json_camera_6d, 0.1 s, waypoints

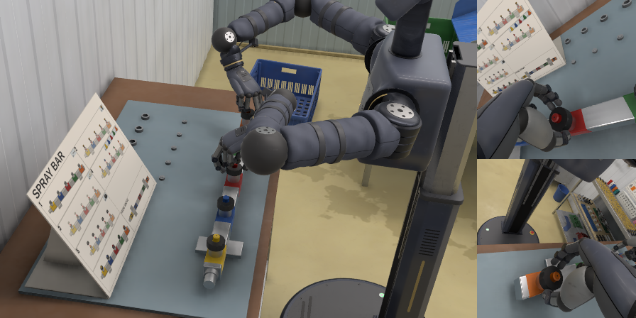R 29 -139 1883, -5 82 57, 66 46 -60, 43, tips 15 17 124, 24 75 125, 6 76 126, -10 40 66, -21 39 59. L -12 18 1652, -6 82 57, 99 -2 12, 44, tips 15 -17 125, 23 -76 126, 6 -76 126, -10 -40 66, -21 -39 59. Camera 1063, 5 -82 -57
{"right": {"position": [0.029, -0.139, 1.883], "rotation": [0.751, -0.344, 0.564, 0.658, 0.459, -0.597], "gripper": 0.043, "thumb": [0.015, 0.017, 0.124], "index": [0.024, 0.075, 0.125], "middle": [0.006, 0.076, 0.126], "ring": [-0.010, 0.040, 0.066], "little": [-0.021, 0.039, 0.059]}, "left": {"position": [-0.012, 0.018, 1.652], "rotation": [-0.112, -0.572, 0.813, 0.992, -0.017, 0.124], "gripper": 0.044, "thumb": [0.015, -0.017, 0.125], "index": [0.023, -0.076, 0.126], "middle": [0.006, -0.076, 0.126], "ring": [-0.010, -0.040, 0.066], "little": [-0.021, -0.039, 0.059]}}

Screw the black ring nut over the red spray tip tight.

{"right": {"position": [0.029, -0.138, 1.882], "rotation": [0.752, -0.344, 0.562, 0.657, 0.461, -0.597], "gripper": 0.038, "thumb": [0.015, 0.019, 0.125], "index": [0.024, 0.070, 0.125], "middle": [0.006, 0.070, 0.126], "ring": [-0.010, 0.040, 0.066], "little": [-0.022, 0.039, 0.059]}, "left": {"position": [-0.012, 0.019, 1.652], "rotation": [-0.101, -0.573, 0.813, 0.993, -0.012, 0.115], "gripper": 0.035, "thumb": [0.015, -0.023, 0.125], "index": [0.023, -0.070, 0.126], "middle": [0.006, -0.070, 0.126], "ring": [-0.010, -0.041, 0.065], "little": [-0.022, -0.039, 0.059]}}
